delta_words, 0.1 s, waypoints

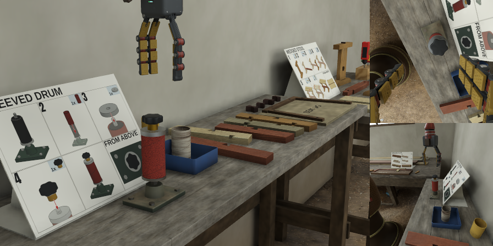R -51 170 1119, -1 100 0, -60 0 80, 100. Camera 475, 0 25 97, 100 1 0

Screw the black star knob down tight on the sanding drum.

R right 20 up 24 near 6 ccw 1
